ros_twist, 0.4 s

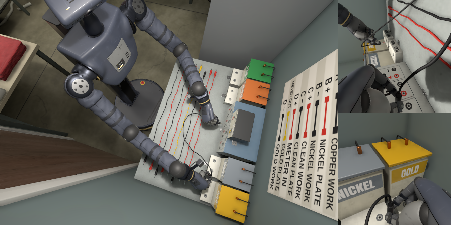R 760 -287 86, 33 46 -82, 83 -56 2, 0, tips 17 37 125, 17 59 127, 6 45 62, -10 43 56, -22 42 51. L 682 -10 88, 80 15 -58, -18 98 0, 1, tips 15 -36 125, 16 -58 126, 6 -45 62, -10 -43 56, -22 -42 51. Base. Camera 573 -275 975, -17 20 -97, 88 48 -5

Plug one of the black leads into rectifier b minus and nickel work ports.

right_twist: {linear: {x: 0.032, y: 0.053, z: -0.035}, angular: {x: -0.09, y: -0.04, z: 0.00}}
right_gripper: {position: 0.000}
right_thumb: {thumb_x: 0.000, thumb_y: 0.000, thumb_z: 0.000}
right_index: {index_x: 0.000, index_y: 0.000, index_z: 0.000}
right_middle: {middle_x: 0.000, middle_y: 0.000, middle_z: 0.000}
right_ring: {ring_x: 0.000, ring_y: 0.000, ring_z: 0.000}
right_little: {little_x: 0.000, little_y: 0.000, little_z: 0.000}
left_twist: {linear: {x: 0.026, y: 0.007, z: -0.060}, angular: {x: -0.02, y: 0.03, z: -0.01}}
left_gripper: {position: 0.000}
left_thumb: {thumb_x: 0.000, thumb_y: 0.000, thumb_z: 0.000}
left_index: {index_x: 0.000, index_y: 0.000, index_z: 0.000}
left_middle: {middle_x: 0.000, middle_y: 0.000, middle_z: 0.000}
left_ring: {ring_x: 0.000, ring_y: 0.000, ring_z: 0.000}
left_little: {little_x: 0.000, little_y: 0.000, little_z: 0.000}
cmd_vel: {linear: {x: 0.000, y: 0.000}, angular: {z: 0.000}}
